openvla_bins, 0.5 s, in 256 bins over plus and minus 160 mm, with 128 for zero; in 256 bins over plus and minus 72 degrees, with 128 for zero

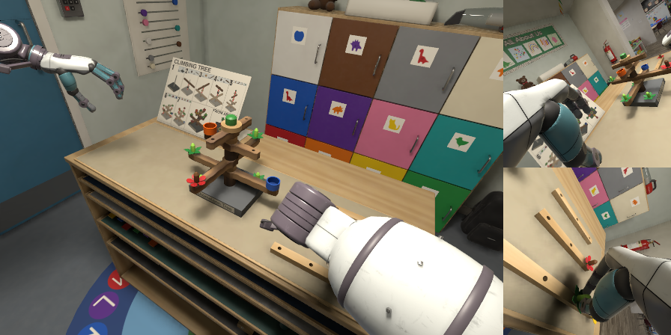R 217 231 561, 32 91 26, 66 -41 63, 0, tips 21 44 153, 24 72 155, 9 54 81. L -460 -213 790, 33 67 66, -88 47 -2, 74, tips 22 -11 153, 34 -105 155, 9 -105 155. Base. Camera 572, 7 -80 -59

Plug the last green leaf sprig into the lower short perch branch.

124 96 115 128 128 128 0 128 128 128 128 128 128 128 130 127 128 128 128 128 128 128 158 128 128 128 128 128 128 128 128 128 128 128 128
